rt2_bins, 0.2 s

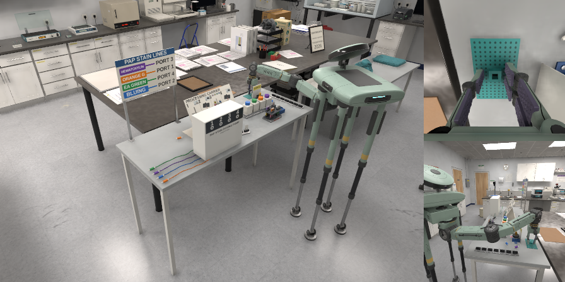R 736 423 913, 0 0 -100, -89 -46 0, 38. Base. Camera -1585 1237 2023, 82 -16 -55, -20 -98 -1

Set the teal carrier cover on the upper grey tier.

0 128 128 128 128 128 128 255 128 128 128
